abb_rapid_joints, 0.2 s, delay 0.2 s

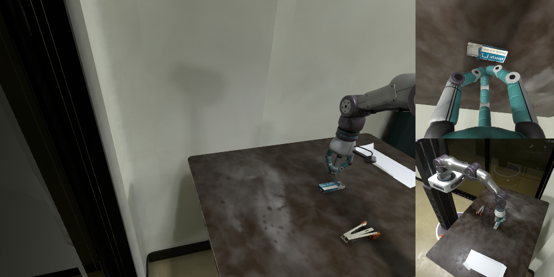R joints 6 76 47 56 -79, 559 -55 67, 0 0 -100, 29 96 0, 2, tips 0 -5 121, 8 5 122, -8 5 122. Torso joints 642. Camera 57 498 543, 84 -20 -50, -23 -97 0
MoveAbsJ [6.3,76.2,47.5,56.1,-79.2], vmax, fine, tool0;
g_MoveTo 2.3;
Set_thumb [0.0,-5.2,120.9];
Set_index [8.1,4.6,122.1];
Set_middle [-7.9,4.6,122.2];
Set_torso [642.3];

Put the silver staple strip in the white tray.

MoveAbsJ [11.4,77.5,44.4,58.0,-102.6], vmax, fine, tool0;
g_MoveTo 0.0;
Set_thumb [0.0,-4.7,120.2];
Set_index [2.6,1.3,119.0];
Set_middle [-2.4,1.2,119.1];
